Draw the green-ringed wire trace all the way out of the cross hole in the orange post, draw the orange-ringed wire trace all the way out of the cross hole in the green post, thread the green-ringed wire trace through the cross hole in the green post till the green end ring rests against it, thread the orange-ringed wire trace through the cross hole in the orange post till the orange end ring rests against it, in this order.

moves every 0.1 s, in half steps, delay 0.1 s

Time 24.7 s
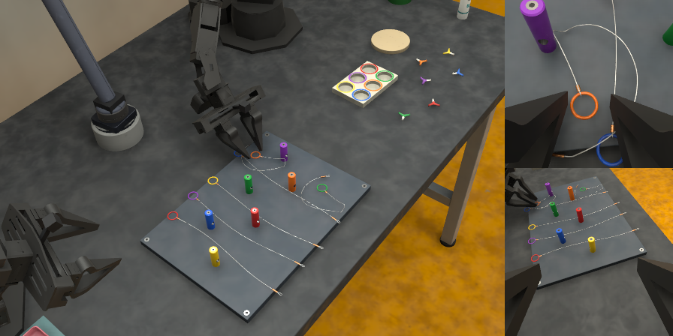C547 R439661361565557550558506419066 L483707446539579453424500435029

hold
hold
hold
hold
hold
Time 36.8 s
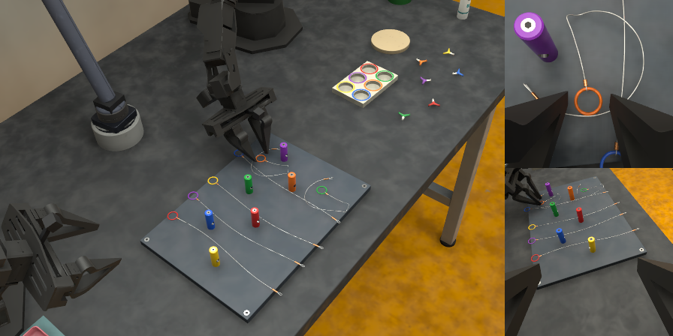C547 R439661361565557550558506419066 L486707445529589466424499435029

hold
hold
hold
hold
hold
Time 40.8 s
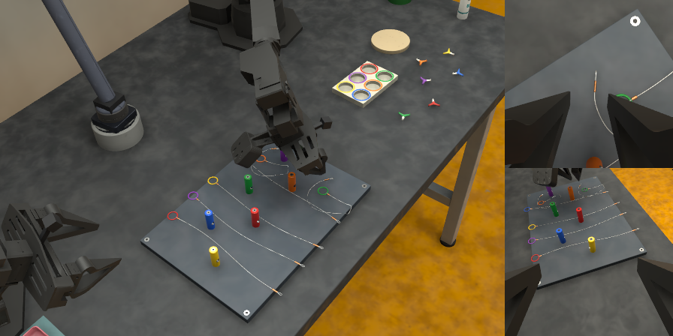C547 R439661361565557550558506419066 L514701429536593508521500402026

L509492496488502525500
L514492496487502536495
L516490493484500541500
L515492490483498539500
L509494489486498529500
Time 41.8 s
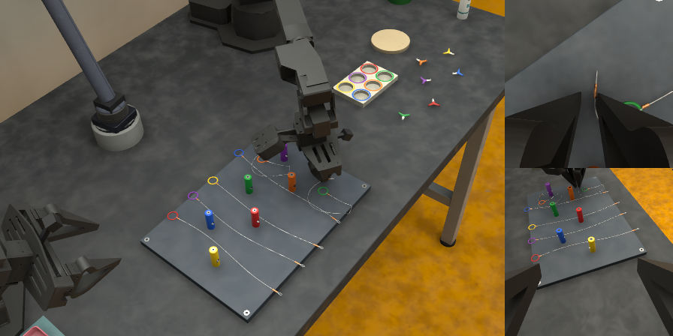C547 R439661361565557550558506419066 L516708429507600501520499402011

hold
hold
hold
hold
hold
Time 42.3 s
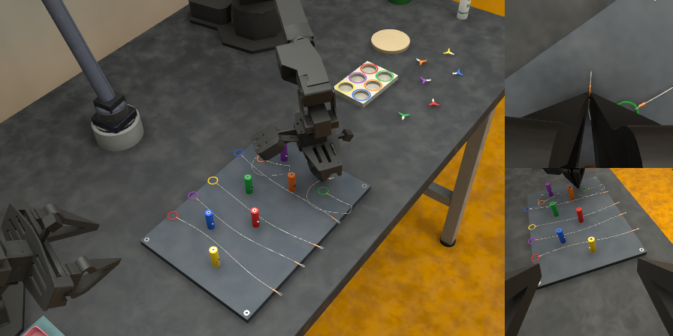C547 R439661361565557550558506419066 L516708428507600500521498402001

hold
hold
hold
hold
hold
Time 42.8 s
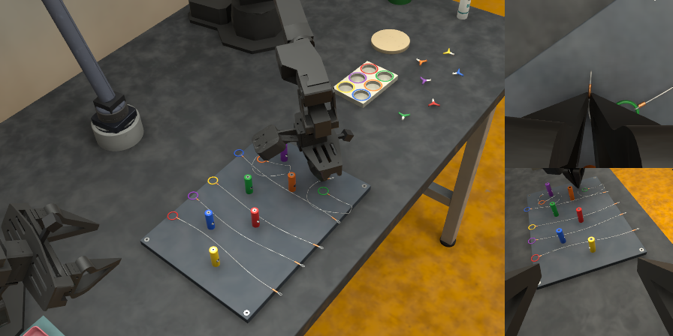C547 R439661361565557550558506419066 L516708428507600500521498402001

hold
hold
hold
L499472493495500497500
L497446489492500493500
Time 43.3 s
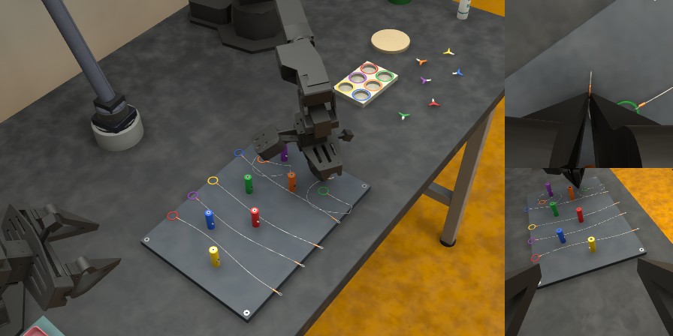C547 R439661361565557550558506419066 L516708428507600500521498402001

L497422489492500489500
L497396489494498483500
L497364485492500477500
L496340486491500472500
L499320490489500466500
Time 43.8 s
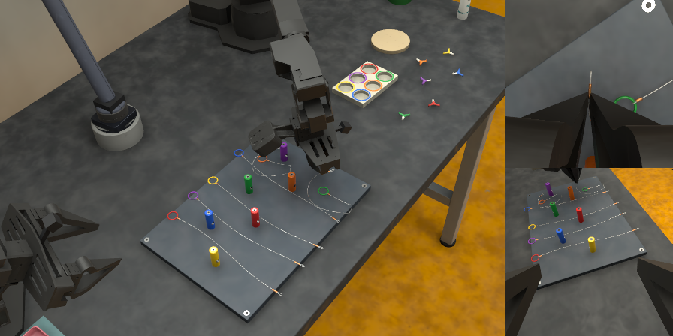C547 R439661361565557550558506419066 L516702429513599503521500402001

L501306494487500463500
L503296499481498460500
L501294503477498459500
L497302505476502461500
L489314508474506465500
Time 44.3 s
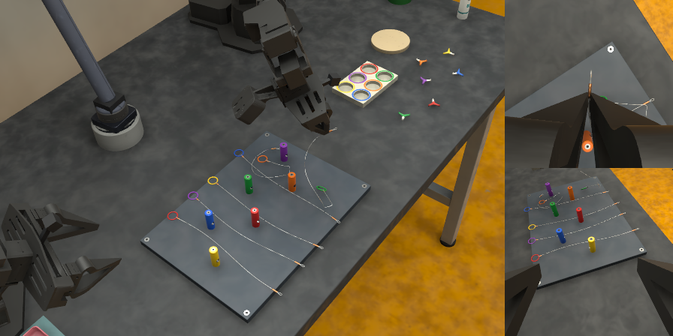C547 R439661361565557550558506419066 L516676429536593502520494402001

L483334506476514470500
L476352505476522477500
L469374503481530485500
L462394499485536489500
L455416498492540493500
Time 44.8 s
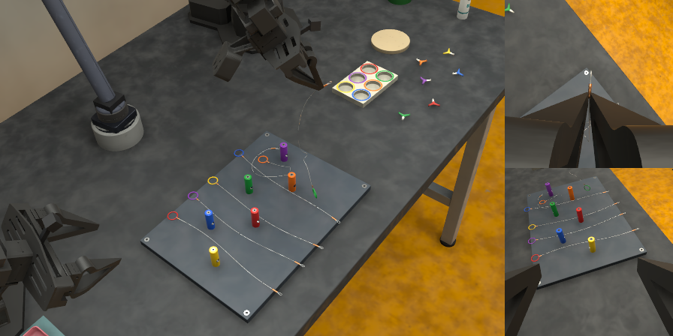C547 R439661361565557550558506419066 L513652429552585489508483402001

L449430497495540497500
L447440493497540498500
L445446492497538498500
L444456489499536497500
L442462488499534497500
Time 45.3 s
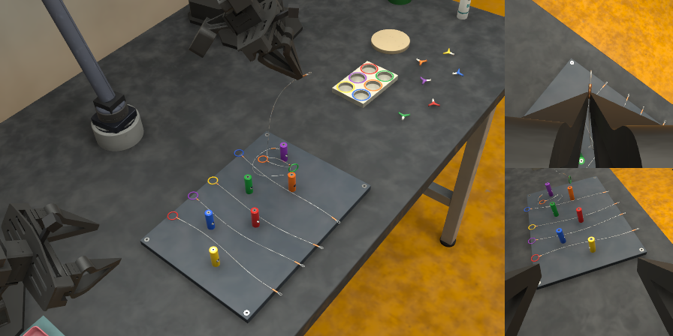C547 R439661361565557550558506419066 L504646427550584478481486403001

L443468486499534497500
L444480485502534497500
L448494487505532496500
L451504489506530497500
L457508492505528496500
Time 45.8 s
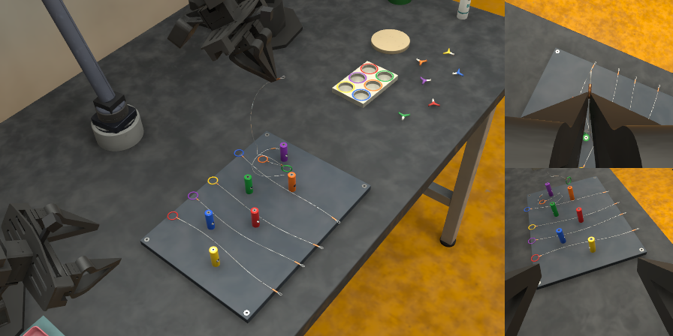C547 R439661361565557550558506419066 L494645424546584472459492409001

L462512495505524496500
L471512498503518495500
L479504500500514496500
L487498502
L494488503
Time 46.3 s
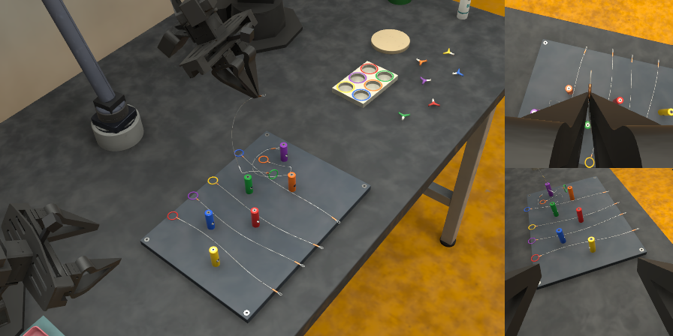C547 R439661361565557550558506419066 L487653422544585471446499416001

L499476506
L499466506491500500500
hold
hold
hold
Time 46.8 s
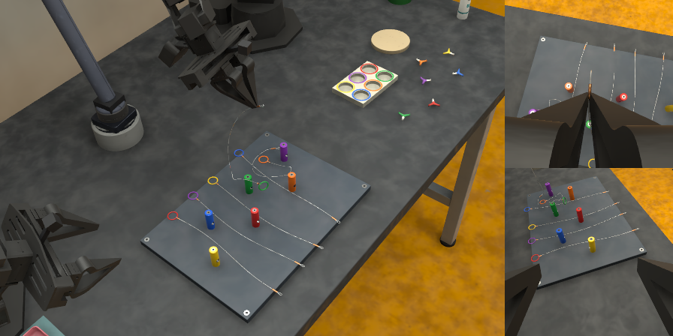C547 R439661361565557550558506419066 L487656422545585471445501417001

hold
hold
hold
hold
hold
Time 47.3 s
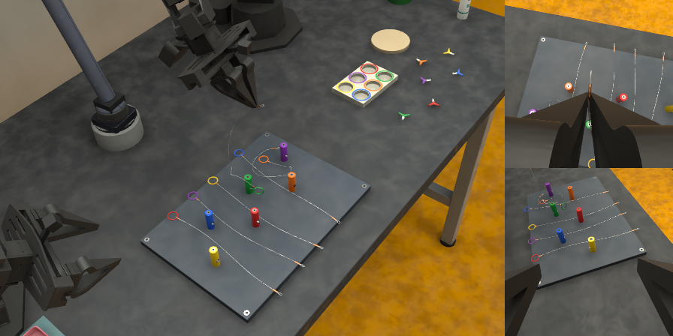C547 R439661361565557550558506419066 L487656422545585471445501416001

hold
hold
hold
hold
hold
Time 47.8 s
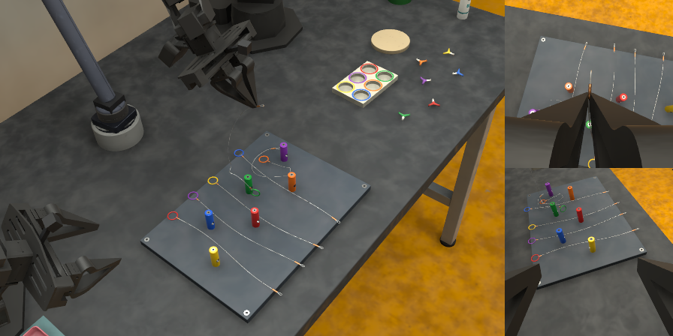C547 R439661361565557550558506419066 L487656422545585471445501416001

hold
hold
hold
hold
hold
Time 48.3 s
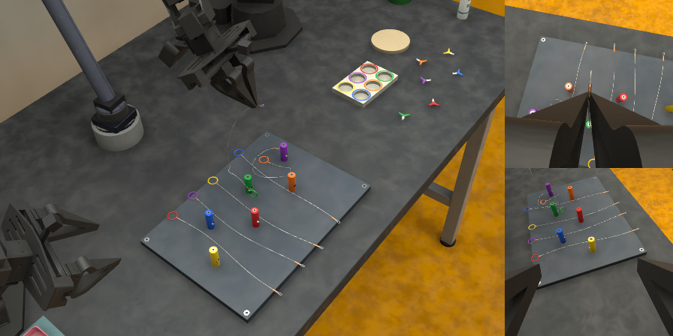C547 R439661361565557550558506419066 L487656422545585471445501416001

hold
hold
hold
hold
hold
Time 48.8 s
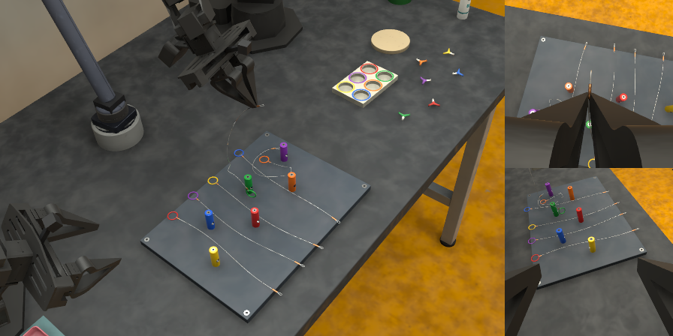C547 R439661361565557550558506419066 L487656422545585471445501416001

hold
hold
hold
hold
L496466503
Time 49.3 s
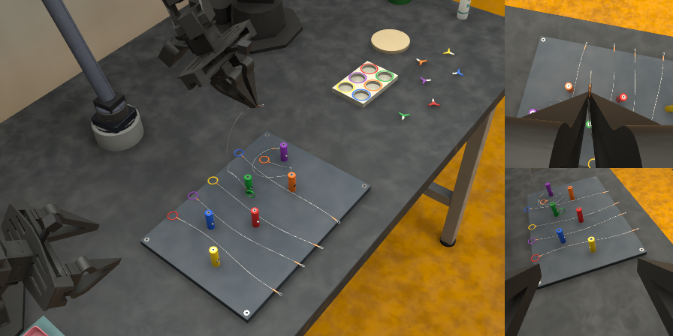C547 R439661361565557550558506419066 L487656422545585471445501416001

L497470498493500501500
L493472496
L490474494493500501500
L486478492
L483480493492500502500
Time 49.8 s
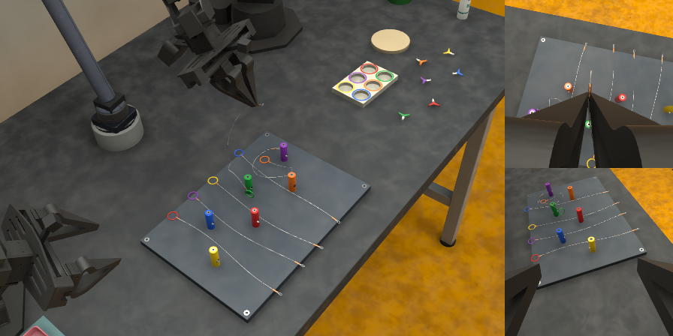C547 R439661361565557550558506419066 L486655422545585471445500416001

L488492493495500504500
L494508494497498505500
L497528494500498509500
L501546494502498513500
L507564492506500515500
